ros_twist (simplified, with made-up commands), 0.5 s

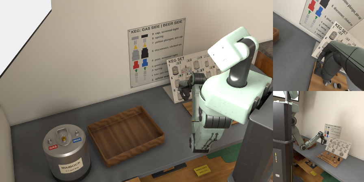R 461 -409 903, 0 0 -100, 81 -59 0, 0, tips 22 43 129, 25 66 131, 8 54 78, -13 51 69. Base. Camera -234 819 2115, 51 -58 -64, -76 -64 -3

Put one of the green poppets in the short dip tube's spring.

twist: {linear: {x: 0.185, y: 0.128, z: 0.071}, angular: {x: -0.01, y: -0.01, z: -0.02}}
gripper: {position: 0.000}
thumb: {thumb_x: 0.000, thumb_y: 0.000, thumb_z: 0.000}
index: {index_x: 0.000, index_y: 0.000, index_z: 0.000}
middle: {middle_x: 0.000, middle_y: 0.000, middle_z: 0.000}
ring: {ring_x: 0.000, ring_y: 0.000, ring_z: 0.000}
cmd_vel: {linear: {x: 0.000, y: 0.000}, angular: {z: 0.000}}
